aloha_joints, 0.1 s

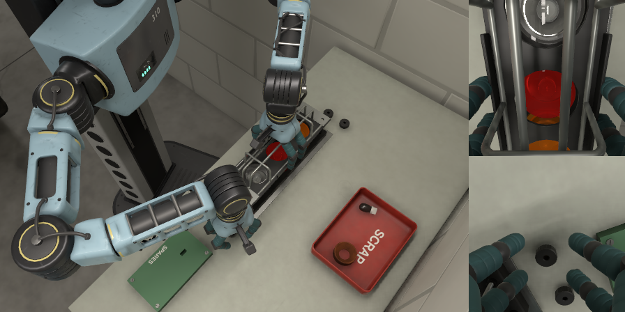R joints 81 67 -84 115 -94 90 -3, 430 -269 58, 0 0 -100, -63 -78 0, 36, tips 18 -26 131, 19 26 131, -19 26 131, -19 -26 131. L joints 92 8 -91 84 92 -89 58, 448 -46 88, 0 0 -100, -95 31 0, 85, tips 19 50 132, 19 -51 132, -19 -51 132, -19 51 132. Torso joints 672. Base. Camera 596 -530 927, -24 44 -87, 91 40 -5
[1.611, 0.132, -1.588, 1.466, 1.606, -1.560, 1.019, 0.77, 0.019, 0.050, 0.132, 0.019, -0.051, 0.132, -0.019, -0.051, 0.132, -0.019, 0.051, 0.132, 1.420, 1.161, -1.466, 2.006, -1.637, 1.566, -0.046, 0.32, 0.018, -0.026, 0.131, 0.019, 0.026, 0.131, -0.019, 0.026, 0.131, -0.019, -0.026, 0.131, 0.672, 0.000, 0.000, 0.000]

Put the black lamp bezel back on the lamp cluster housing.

[1.603, 0.137, -1.594, 1.474, 1.600, -1.554, 1.013, 0.63, 0.019, 0.029, 0.132, 0.019, -0.017, 0.130, -0.019, -0.018, 0.131, -0.019, 0.016, 0.130, 1.420, 1.161, -1.466, 2.007, -1.638, 1.566, -0.045, 0.32, 0.019, -0.026, 0.131, 0.019, 0.026, 0.132, -0.019, 0.026, 0.132, -0.019, -0.026, 0.131, 0.673, 0.000, 0.000, 0.000]
